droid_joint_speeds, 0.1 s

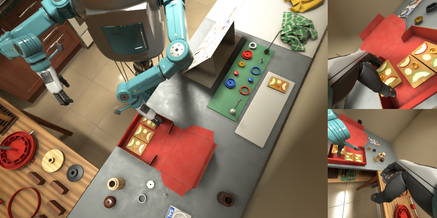R joints 84 55 -55 122 73 -92 44, 451 -217 302, -4 -2 -100, 96 27 -4, 62, tips 15 8 124, 21 85 125, 4 85 125. L joints 89 9 -106 82 60 -97 135, 516 96 73, -1 -1 -100, -52 -85 2, 82, tips 15 2 125, 21 -95 125, 4 -96 125. Torso joints 376. Base. Camera 812 246 984, -36 -8 -93, 3 99 -10

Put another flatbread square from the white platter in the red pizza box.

[0.00, 0.01, 0.01, 0.01, 0.01, 0.00, 0.00, 0.35, 0.000, 0.000, 0.000, 0.000, 0.000, 0.000, 0.000, 0.000, 0.000, -0.22, -0.16, -0.05, -0.19, -0.13, 0.08, 0.09, 0.30, 0.000, 0.000, 0.000, 0.000, 0.000, 0.000, 0.000, 0.000, 0.000, 0.000, 0.000, 0.000, 0.00]
